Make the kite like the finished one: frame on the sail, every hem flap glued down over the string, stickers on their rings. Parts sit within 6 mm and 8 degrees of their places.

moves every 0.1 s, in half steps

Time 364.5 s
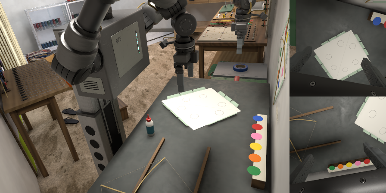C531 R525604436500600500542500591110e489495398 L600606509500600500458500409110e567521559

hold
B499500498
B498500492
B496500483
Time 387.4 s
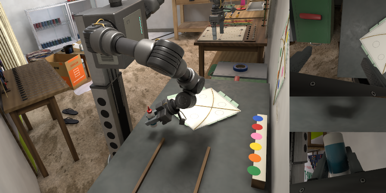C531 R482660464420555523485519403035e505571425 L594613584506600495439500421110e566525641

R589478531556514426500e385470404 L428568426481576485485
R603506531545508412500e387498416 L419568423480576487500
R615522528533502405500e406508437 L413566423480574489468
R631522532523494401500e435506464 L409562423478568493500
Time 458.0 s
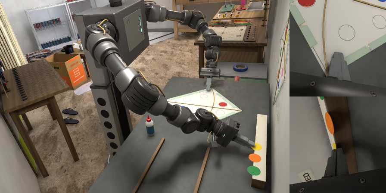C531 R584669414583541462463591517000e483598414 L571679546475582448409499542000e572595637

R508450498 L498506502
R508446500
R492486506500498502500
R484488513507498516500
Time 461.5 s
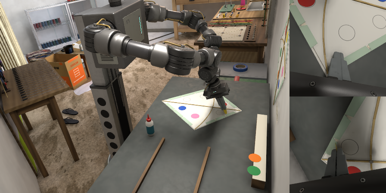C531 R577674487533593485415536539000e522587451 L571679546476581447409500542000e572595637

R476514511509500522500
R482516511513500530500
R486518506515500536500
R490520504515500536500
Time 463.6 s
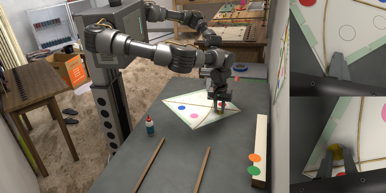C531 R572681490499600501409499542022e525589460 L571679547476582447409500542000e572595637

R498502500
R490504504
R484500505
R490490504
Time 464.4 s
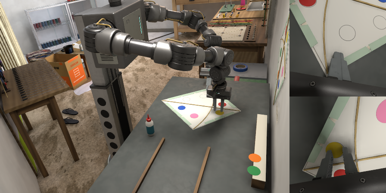C531 R571678490499600501409499542022e525586459 L571679547476581447409500542000e572595637

R516514491
R508520498
R502518500
hold
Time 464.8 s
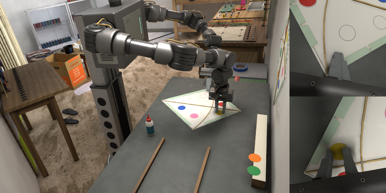C531 R573681489499600501409499542022e525588462 L571679547476581447409500542000e572595637

hold
R502482496
R502458488498500498500
R503444460496500492500
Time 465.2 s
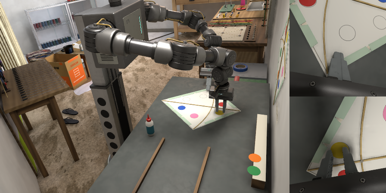C531 R573677488500600500409500542022e525585460 L571679547476581447409500542000e572595637

R500448428493500484500e477456423
R501458396489500478500e457464401
R500466380487500472500e444470394
R502472376487500470500
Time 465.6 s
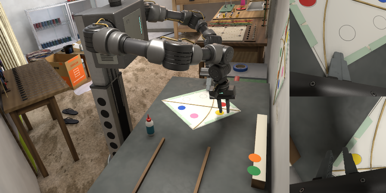C531 R573668473512599494410513541022e518578441 L571679547476581447409500542000e572595637

R502474374487500468500
R502474370485500464500
R502478370483500463500
R502480370481500459500e405498417
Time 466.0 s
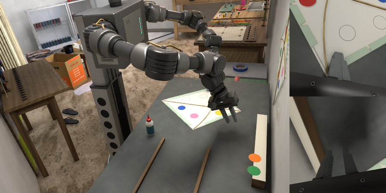C531 R573662443538591483418542538022e501576422 L571679546476582447409500542000e572596637

R502484372478500455500
R502484376478498451500
R500486378478500451500
R501488396481500457500e415526461
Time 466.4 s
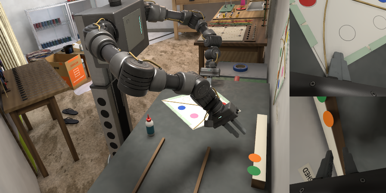C531 R574659418565570471436571529022e480579408 L571679546476582447409500542000e572595637

R500490426485500468500e445516478
R503494462491500482500
hold
hold
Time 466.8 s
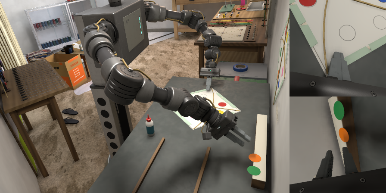C531 R573657407574558466447582524022e473581405 L571679546476582447409500542000e572595637

hold
hold
hold
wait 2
R500518494496500490500
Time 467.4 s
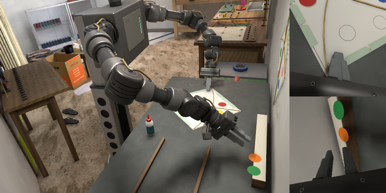C531 R573658408574558466448582524022e473581405 L571679546476582447409500542000e572595637

R500534486491500482500
R495550478489500476500
R497548476489500474500
R503542478489498478500
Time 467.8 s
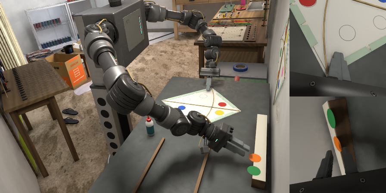C531 R573667403582542462462591518022e472592407 L571679546476582447409500542000e572595637

R513526482494500486500
R522514485496500492500
R522508489498500498478
R516504493500500500500
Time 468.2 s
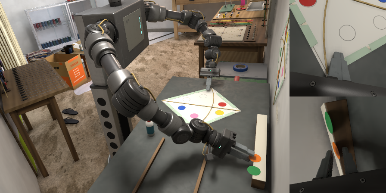C531 R577670400584537462466593515022e475598410 L571679546476582447409500542000e572595637

hold
hold
R500500500
hold
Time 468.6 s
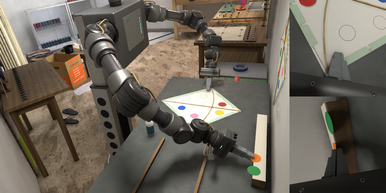C531 R577670400584537461466593516000e476598411 L571679546476581447409500542000e572595637

hold
hold
R502492500
R502484500
R504476500
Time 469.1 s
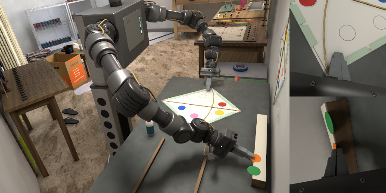C531 R577670400584538462465592516000e475597410 L571679546476582448409500542000e572595637

R506468498e500478492
R506460498e500478492
R508452498e498478492
R506448498
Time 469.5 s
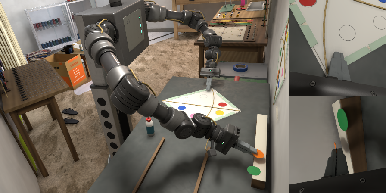C531 R578663400584538461466593516000e475593409 L571679546476581447409500542000e572595637

R494484506500498502500
R482484515507500516500
R465482535513500530500
R459486579517500539500
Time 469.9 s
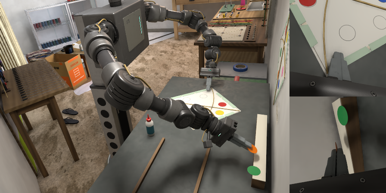C531 R575659403580547463457588520000e472586405 L571679546476582448409500542000e572595637

R462496615519498543500e528454503
R468504635520498545500e563460520
R468506635520500545500e585466535
R469504637520500545500e600472551
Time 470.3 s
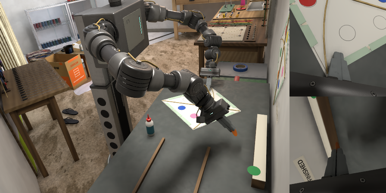C531 R568659428563573473434568530000e481578408 L571679546476581447409500542000e572595637

R466504635518500545500e606476563
R466504635515502542500e604482571
R466506633513502534500e594484573
R466508635511502524500e589484581
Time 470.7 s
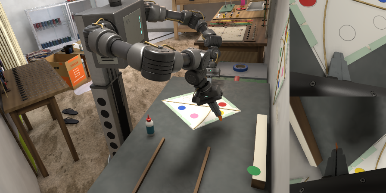C531 R561659459539590483418543537000e501574421 L571679546476581447409500542000e572595637

R466512635507500518500e589476591
R468512633e589466601
R468514633e588460621
R468514631500502502500e580466631 Le500500498
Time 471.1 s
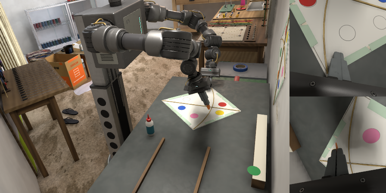C531 R554662486535592484416538538000e518568441 L571679546476581447409500542000e572595637

R468514629e571478640
R468512629e555482646
R470512629e545488651
R472514625e533500645
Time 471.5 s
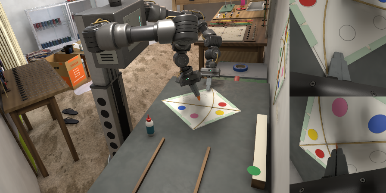C531 R549664509534593484416538539000e531564471 L571679546476581447409500542000e572595637

R474520613
R481534577
R491544540
R496534512
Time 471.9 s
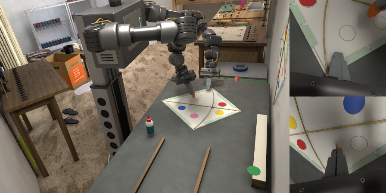C531 R545671526534593484416538539000e533570490 L571679546476581447409500542000e572595637

hold
hold
hold
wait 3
R502498498
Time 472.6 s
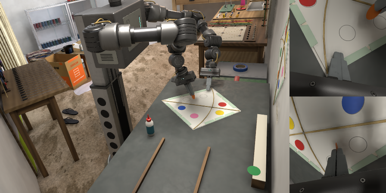C531 R545672526534593484416537539000e533572490 L571679546476581447409500542000e572595637

hold
hold
hold
R496508502500502500500
R490514504500504500500
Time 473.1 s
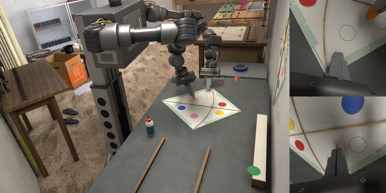C531 R544672526534593484416537540000e533572490 L571679546476581447409500542000e572595637

R480516509
R474512511
R472510513502500506500
R474510513506500512500
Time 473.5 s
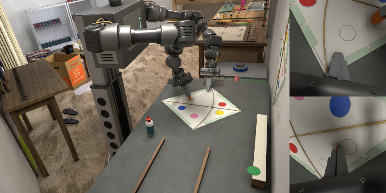C531 R540675528533593484416536541000e533575493 L571679546476581447409500542000e572595637

R476514511511500522500
R480516509515500530500
R486518506517500533500e496508446
R490520504517500533500e494512450
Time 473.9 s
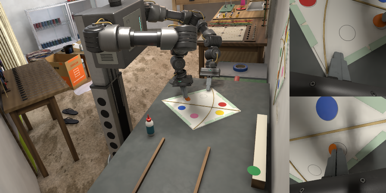C531 R535678530512599494411513543000e532577484 L571679546476581447409500542000e572595637

R494520504513500528500
R498518502511500522500
R498510500506500512500
hold
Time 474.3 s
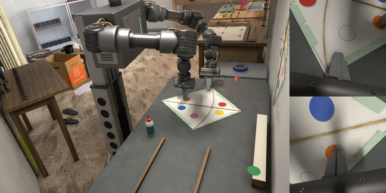C531 R535681531499600501410499544000e531580479 L571679546476581447409500542000e572595637

hold
R500504498498500500522
hold
hold
R504502498
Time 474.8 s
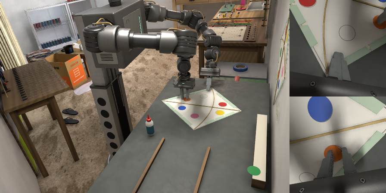C531 R534681531499600500410499543022e531580479 L571679546476581447409500541000e572595637

R502502500
R496502502
R488500506
R488494506
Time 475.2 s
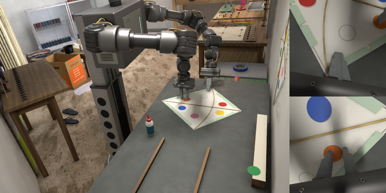C531 R533681531499600500410499544022e531580479 L571679546476581447409500542000e572595637

R496486502
R508482496
R516488491
R518500491
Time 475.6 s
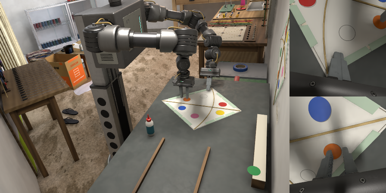C531 R534678531499600500410499544022e531578479 L571679546476581447409500542000e572595637

R516512493
R510518496
R504518498
R500512500
